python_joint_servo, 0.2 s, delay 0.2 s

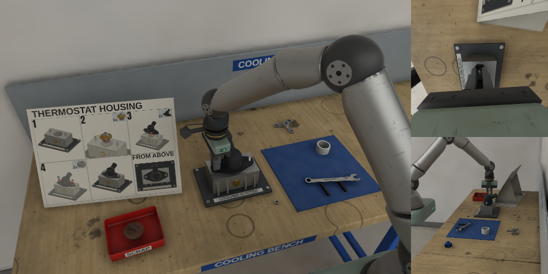R joints -24 36 8 96 -6 48 121, 513 275 950, 0 0 -100, 100 7 0, 12. Torso joints 552. Camera -142 477 1657, 73 -19 -66, -26 -96 -1
arm.servo_j([-0.425, 0.637, 0.139, 1.671, -0.108, 0.846, 2.106])
arm.gripper.move(0.012)
torso.move(0.552)

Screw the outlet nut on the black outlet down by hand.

arm.servo_j([-0.573, 0.633, -0.064, 1.671, 0.055, 0.843, 2.755])
arm.gripper.move(0.000)
